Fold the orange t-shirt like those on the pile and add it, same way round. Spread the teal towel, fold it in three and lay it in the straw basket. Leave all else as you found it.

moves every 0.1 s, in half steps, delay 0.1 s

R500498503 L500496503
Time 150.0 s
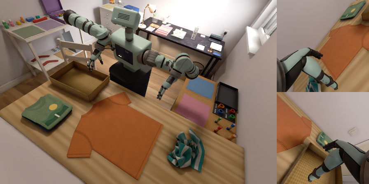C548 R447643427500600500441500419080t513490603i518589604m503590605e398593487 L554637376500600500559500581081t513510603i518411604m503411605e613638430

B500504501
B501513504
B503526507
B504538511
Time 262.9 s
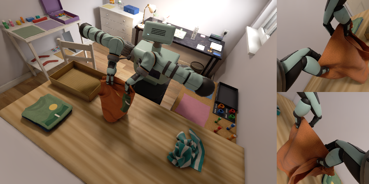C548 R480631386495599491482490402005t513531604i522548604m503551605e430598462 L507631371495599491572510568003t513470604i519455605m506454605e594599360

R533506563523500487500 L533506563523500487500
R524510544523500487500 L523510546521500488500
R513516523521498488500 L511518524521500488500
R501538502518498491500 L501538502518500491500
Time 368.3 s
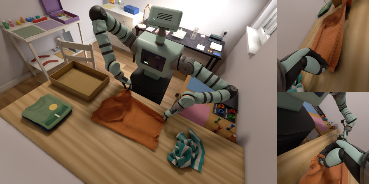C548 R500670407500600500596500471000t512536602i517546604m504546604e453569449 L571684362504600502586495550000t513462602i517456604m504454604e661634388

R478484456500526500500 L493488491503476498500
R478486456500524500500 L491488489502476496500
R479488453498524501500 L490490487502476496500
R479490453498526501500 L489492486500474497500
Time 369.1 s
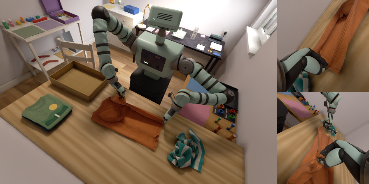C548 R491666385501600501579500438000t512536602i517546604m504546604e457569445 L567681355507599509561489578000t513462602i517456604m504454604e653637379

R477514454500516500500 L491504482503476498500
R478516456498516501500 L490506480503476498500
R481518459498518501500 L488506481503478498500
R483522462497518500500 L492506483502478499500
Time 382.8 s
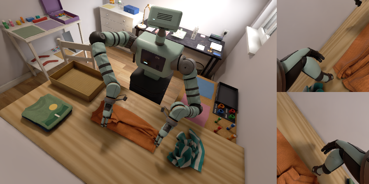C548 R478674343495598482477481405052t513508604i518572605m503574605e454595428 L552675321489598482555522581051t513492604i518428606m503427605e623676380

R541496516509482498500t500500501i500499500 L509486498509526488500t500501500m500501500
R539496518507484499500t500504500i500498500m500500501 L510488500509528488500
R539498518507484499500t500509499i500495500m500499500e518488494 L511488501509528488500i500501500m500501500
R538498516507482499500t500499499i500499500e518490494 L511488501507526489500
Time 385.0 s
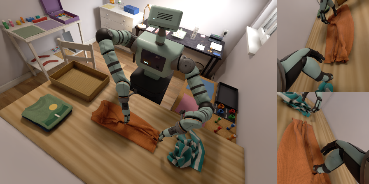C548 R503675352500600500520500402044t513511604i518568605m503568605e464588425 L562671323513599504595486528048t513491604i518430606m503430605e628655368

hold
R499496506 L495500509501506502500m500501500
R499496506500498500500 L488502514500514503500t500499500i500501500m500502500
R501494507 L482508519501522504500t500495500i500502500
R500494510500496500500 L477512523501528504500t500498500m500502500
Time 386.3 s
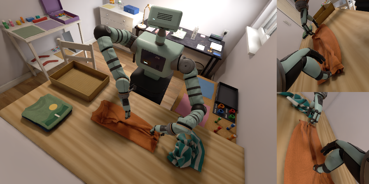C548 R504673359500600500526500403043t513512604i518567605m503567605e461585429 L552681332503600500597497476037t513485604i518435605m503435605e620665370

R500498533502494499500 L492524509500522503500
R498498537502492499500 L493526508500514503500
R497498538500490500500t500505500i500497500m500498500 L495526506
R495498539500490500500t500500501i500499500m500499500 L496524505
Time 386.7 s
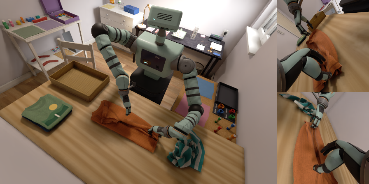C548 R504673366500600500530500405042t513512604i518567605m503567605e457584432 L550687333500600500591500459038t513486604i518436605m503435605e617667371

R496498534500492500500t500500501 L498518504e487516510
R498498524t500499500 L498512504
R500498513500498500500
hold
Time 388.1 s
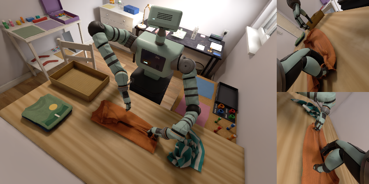C548 R503673373500600500536500407040t513513605i518566605m503566605e452584435 L549692334500600500591500459011t514469601i518447603m503443604e615671373

L498498504t500505502i500498501m500500501
Lt500505502i500497501
L498498504t499506501i500497501
L497498502t499502501i500499501m500502500
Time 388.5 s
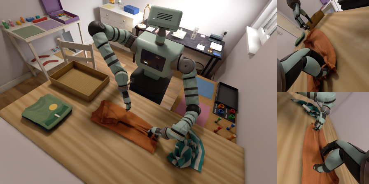C548 R503673373500600500536500407040t513513605i518566605m503566605e452584435 L549692334500600500591500459016t513474604i518446604m503443605e615671373

L497498502t500496499i500501500m500501500
L498498504t501489497i500504499m500503499
L498498504t501486496i500506498m500504499
Lt501491498i500504499m500503499
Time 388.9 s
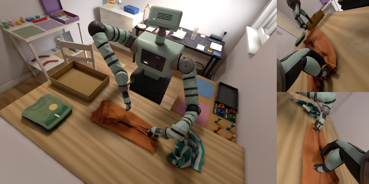C548 R503673373500600500536500407040t513513605i518566605m503566605e452584435 L549692334500600500591500459012t513471603i518448604m504445605e615671373

Lt500494498i500504499
Lt501491497i499507498m500503499
L500498503t501490497m500504499
L498498504t501490497i499508498
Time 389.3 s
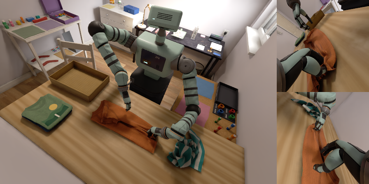C548 R503673373500600500536500407040t513513605i518566605m503566605e452584435 L548692334500600500591500459004t513465602i517450604m504448604e615671373

Lt501490496m500504499
L497498502t502489496i500509497m500504499
L497498502i500509497m500505499
L498498504
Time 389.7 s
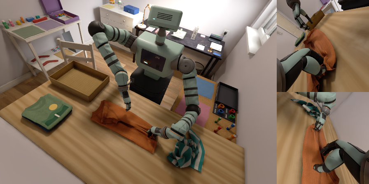C548 R503673373500600500536500407040t513513605i518566605m503566605e452584435 L548692334500600500591500459003t513465602i517450604m503449604e614671373

L498498504t502488495i500510496
L498498504m500505498
hold
L498498504
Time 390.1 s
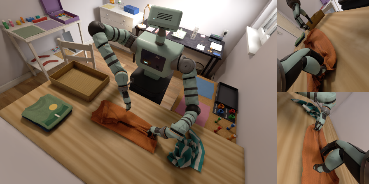C548 R503673373500600500536500407040t513513605i518566605m503566605e452584435 L548692335500600500591500459003t513465602i518450604m503450604e614671373

hold
Lt501487495
hold
L500496503
L502490503
L505482504
L508474507
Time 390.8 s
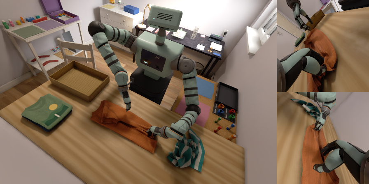C548 R503673373500600500536500407040t513513605i518566605m503566605e452584435 L548691335500600500591500459002t513465603i518450604m503450604e615670372

L510468510i499511496
L511466514
L512468519
L512470521
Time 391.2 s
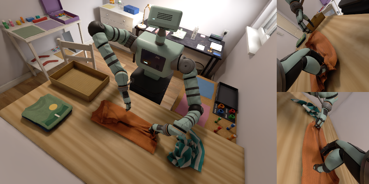C548 R503673373500600500536500407040t513513605i518566605m503566605e452584435 L550685337500600500591500459002t513465603i518450605m503450604e620667371

L512472521
L514474522
L513478520
L509484518e507500502
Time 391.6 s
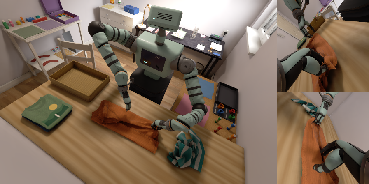C548 R503673373500600500536500407040t513513605i518566605m503566605e452584435 L553680341500600500591500459002t513465603i518450605m503450604e624665372

L507488512
L503492508
hold
hold
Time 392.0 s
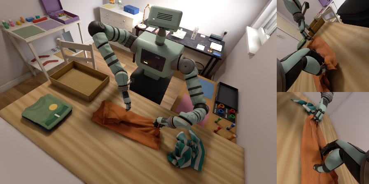C548 R503673373500600500536500407040t513513605i518566605m503566605e452584435 L555678343500600500591500459002t513465603i518450605m503450604e626665372

hold
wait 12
L502502509
L503508513
L506514518
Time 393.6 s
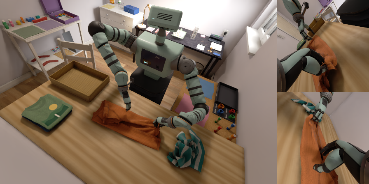C548 R503673373500600500536500407040t513513605i518566605m503566605e452584435 L555679344500600500591500459002t513465603i518450605m503450604e626666373

L509518521
L509520521
L508520519
L506522518
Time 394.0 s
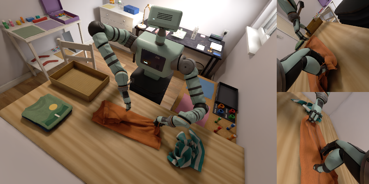C548 R503673373500600500536500407040t513513605i518566605m503566605e452584435 L557684348500600500591500459002t513465603i518450605m503450604e629669377

L504524518
L501522514
L501518512
L502514509e494516512
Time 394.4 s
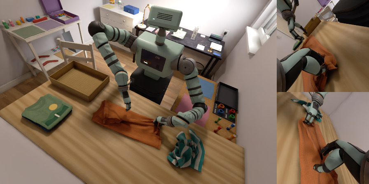C548 R503673373500600500536500407040t513513605i518566605m503566605e452584435 L558689350500600500591500459002t513465603i518450605m503450604e630672380

L501510507
hold
hold
hold
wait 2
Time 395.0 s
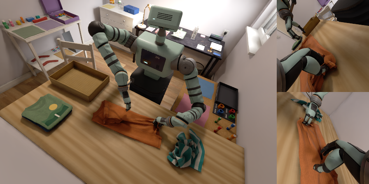C548 R503673373500600500536500407040t513513605i518566605m503566605e452584435 L558691351500600500591500459002t513465603i518450605m503450604e629674382

hold
L501498502
Lm501505498
L501498502t501490496i499509497m501504499
L501498502t500498499i499504499m500501500
L503498500t500508501i500497500m500497500
Lt500507502i500498501m500499501
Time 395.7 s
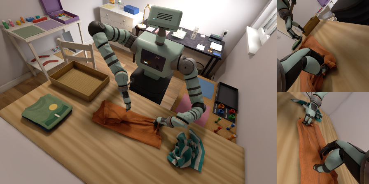C548 R503673373500600500536500407040t513513605i518566605m503566605e452584435 L558692351500600500591500459003t513465603i518450605m504450605e629674382

L503498500t500513502i500492501m500493501
Lt500508501i500497500m500498500
L501498502t500508500i500494500m500494500
L502498503t500501500i500498500m500499500
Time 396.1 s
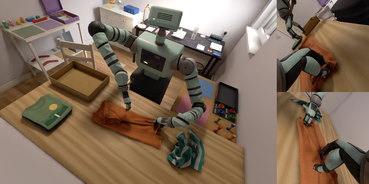C548 R503673373500600500536500407040t513513605i518566605m503566605e452584435 L559692351500600500591500459020t513477605i518445605m503445605e630674382

L504496502t500504500i500495500m500495500
Lt500499500i500498500m500499500
L501498502t500505500i500494500m500494500
Lt500506500i500494500m500494500
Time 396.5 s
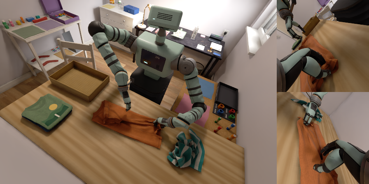C548 R503673373500600500536500407040t513513605i518566605m503566605e452584435 L560692350500600500591500459026t513480605i518441605m503442605e630674382

hold
hold
Li500498500
hold
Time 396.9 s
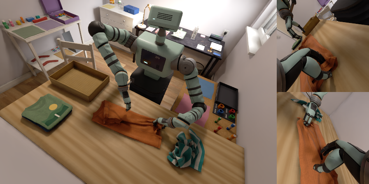C548 R503673373500600500536500407040t513513605i518566605m503566605e452584435 L560692350500600500591500459037t513486605i518435605m503436605e630674382

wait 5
L500486503
L500474500t500501500m500499500
L502462499
L504456495500498500500
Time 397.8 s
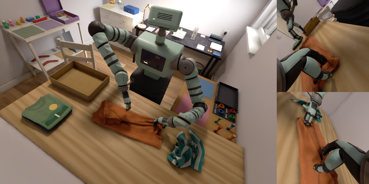C548 R503673373500600500536500407040t513513605i518566605m503566605e452584435 L560688350500600500591500459038t513486605i518435605m503435605e631671380

L503460490500488500500
L502464486500476500500e502490493
L501468479500472500500
L499470470500472500500t500501500
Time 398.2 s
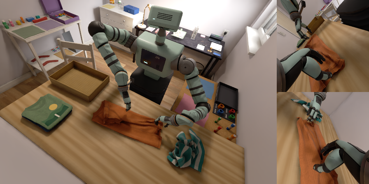C548 R503673373500600500536500407040t513513605i518566605m503566605e452584435 L561680347500600500595500470039t513486605i518435605m503435605e633667378

L499474463500472500500
L497476457498472501500
L496482455497474500500
L496486460499478498500i500499500m500499500e482496486
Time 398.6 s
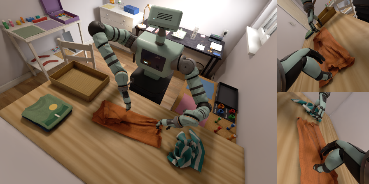C548 R503673373500600500536500407040t513513605i518566605m503566605e452584435 L560675337500600500600500491039t513487605i518435605m503435605e631664375

L498490468500484500500
L497494480498490501500
L498496491
L499496498
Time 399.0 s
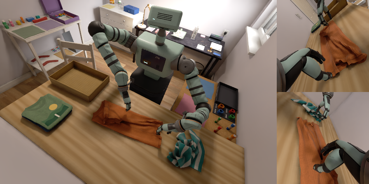C548 R503673373500600500536500407040t513513605i518566605m503566605e452584435 L560674331500600500600500502040t513487605i518434605m503434605e629664373

hold
hold
R516502498500496500500 L497500502
R535506493500490500500 L494504499500504500500
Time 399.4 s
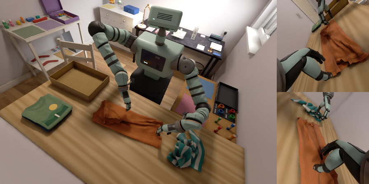C548 R503673373500600500537500407040t513513605i518566605m503566605e452584435 L560674330500600500600500502040t513487605i518434605m503434605e629664373

R556508487500484500500 L491508495500508500500
R569510482499482498500 L489510493500512500500
R576512481499480498500e561512458 L488512491500512500500
R576512481500480500500 L488512491499512498500
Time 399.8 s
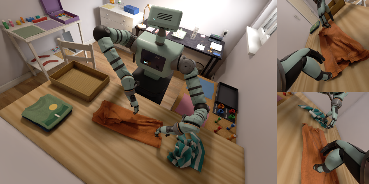C548 R517676369500600500548500412040t513513605i518566605m503566605e460586428 L558677328500600500600500495040t513487605i518434605m503434605e626664372

R576510481500480500500 L489510493499512498500
R576510481497480500500 L488510494500510500500
R576512481497480500500e558528470 L487512493498510501500
R575512479499480498500e535550470 L488510491498512501500
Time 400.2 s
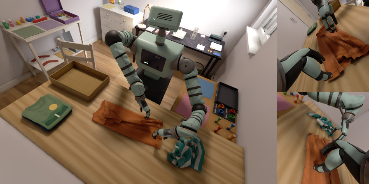C548 R534679364499600500561501421040t513513605i518566605m503566605e477587421 L555680326500600500599500486040t513487605i518434605m503434605e622665371

R575512479499480498500e522566470 L488510491500512500500
R574512481499480498500e521576471 L487512493499512498500
R566508484499482498500e520572477 L488510494499510498500
R557510489499484498500e522564483 L492508496500508500500
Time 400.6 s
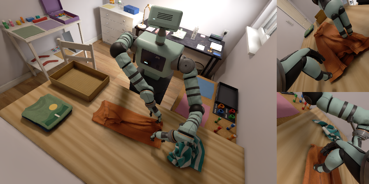C548 R553683358500600500574501432040t513513605i518566605m503566605e485603413 L552684323500600500597500476040t513487605i518434605m503434605e616665369

R544506491499488498500 L493502498498506501500
R531502494499492498500 L496502498498504501500
R514500499
hold
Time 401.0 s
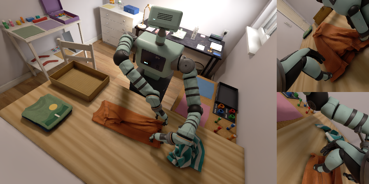C548 R560685356500600500578500438040t513513605i518566605m503566605e489610412 L552686322500600500596500473040t513487605i518434605m503434605e614665368

L498496504
hold
hold
R501500502 L500500503
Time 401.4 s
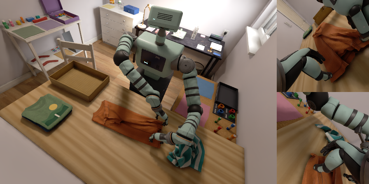C548 R560685356500600500578500437040t513513605i518566605m503566605e489610412 L551686322500600500596500473040t513487605i518434605m503434605e614665368

R502506499 L502504503
R502512499 L504510505
R503516500 L502514506
R501520502 L501516504
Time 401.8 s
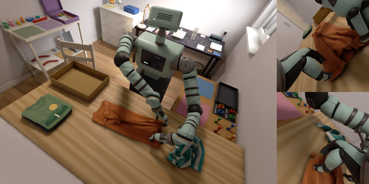C548 R561687355500600500578500437040t513513605i518566605m503566605e490612411 L552688323500600500596500473040t513487605i518434605m503434605e614666369

R500520503 L500516503
R500516503 L500514503
R500514503 L501512504
R500510503 L500508503
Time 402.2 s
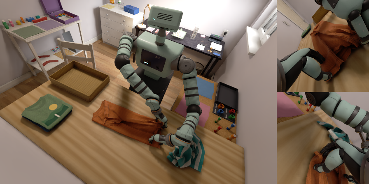C548 R561692355500600500578500437040t513513605i518566605m503566605e491616411 L552692323500600500596500473040t513487605i518434605m503434605e614668370

R500506503 L500504503
L500504503
Rt500499500
hold
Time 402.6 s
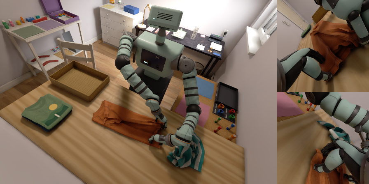C548 R561693355500600500578500437040t513513604i518566605m503566605e491617411 L552693323499600500596501473040t513487605i517434605m503434605e614668371

hold
R497504502t500503500i500498500m500499500 Lt500497499i500502500m500501500
R495504504t501511499i500493499m500497500 L497504502t501490499i500506500m500503500
R496504505t501519497i500488498m500494499 Lt501482496i500511498m500505499
R496504505t502522495i500486497m500492498 L497502502t502479495i500514497m500507499
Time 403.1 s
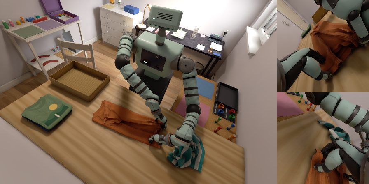C548 R561693355500600500578500437034t513517604i518562605m503564605e491617411 L552693323499600500596501473033t513482604i517437605m503436605e614669371

R497502502500500500500t502519495i499488497m500492498 L497502502t501482495i500513497m500507499
R497502502t501513496i499491498m500493499 L497502502t501488497i500510498m500507499
R496500505t500507498m500495500 L497500502i500507499m500505500
Rm500496500 Li500507499m500504500
